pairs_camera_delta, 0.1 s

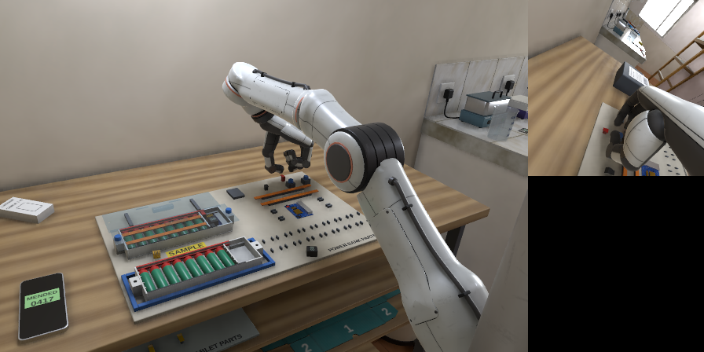R 61 -8 1143, -4 89 45, 94 -11 32, 2, tips 24 49 155, 26 84 157, 9 62 105, -14 57 94, -31 55 84. Base. Camera 1360, 4 -89 -45

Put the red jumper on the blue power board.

position x=-3 y=+4 z=+9 rotation rx=+0.0 ry=-0.2 rz=-0.1 grip=-1 thumb thumb_x=+0 thumb_y=+0 thumb_z=+0 index index_x=+0 index_y=-1 index_z=+0 middle middle_x=+0 middle_y=+0 middle_z=+0 ring ring_x=+0 ring_y=+0 ring_z=+0 little little_x=+0 little_y=+0 little_z=+0 | base forward=+0 left=+0 turn_left=+0.0
